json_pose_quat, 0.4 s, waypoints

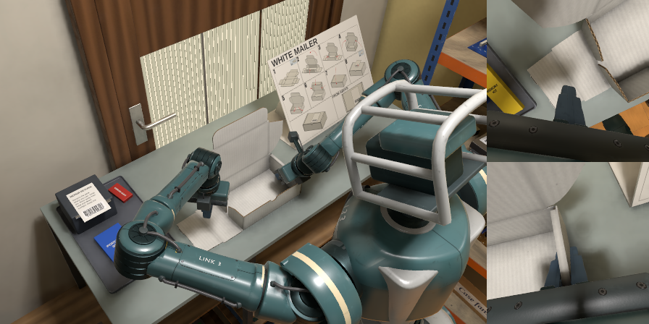R 473 -114 20, 60 -1 -80, -1 -100 0, 9. L 456 168 74, 9 -3 -100, -71 -70 -4, 0. Base. Camera -204 578 1059, 54 -44 -72, -62 -78 1
{"right": {"position": [0.473, -0.114, 0.020], "rotation": [0.004, 0.949, -0.004, 0.314], "gripper": 0.009}, "left": {"position": [0.456, 0.168, 0.074], "rotation": [0.002, -0.922, 0.385, -0.045], "gripper": 0.000}, "base": [0.000, 0.000, 0.000]}

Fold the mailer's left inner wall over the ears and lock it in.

{"right": {"position": [0.475, -0.115, 0.010], "rotation": [0.005, 0.949, -0.008, 0.316], "gripper": 0.008}, "left": {"position": [0.465, 0.224, 0.042], "rotation": [-0.001, -0.991, 0.113, -0.067]}}
